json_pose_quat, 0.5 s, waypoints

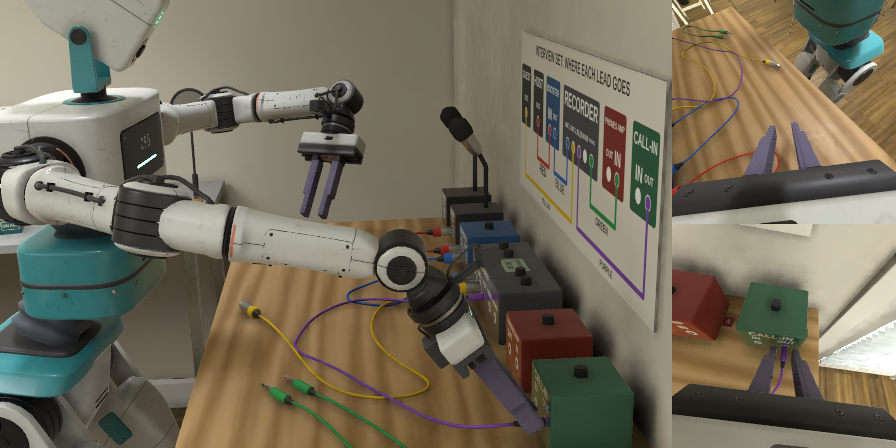R 741 -407 45, 58 8 -81, 14 -99 0, 27. L 377 317 114, -21 -58 -79, -94 34 0, 29. Base. Camera 652 -1472 598, -12 95 -27, 99 12 -4
{"right": {"position": [0.741, -0.407, 0.045], "rotation": [0.022, -0.949, -0.064, -0.308], "gripper": 0.027}, "left": {"position": [0.377, 0.317, 0.114], "rotation": [0.269, 0.542, -0.774, 0.186], "gripper": 0.029}, "base": [0.000, 0.000, 0.000]}

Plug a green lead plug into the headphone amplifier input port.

{"right": {"position": [0.693, -0.399, 0.088], "rotation": [0.051, -0.940, -0.154, -0.300]}}
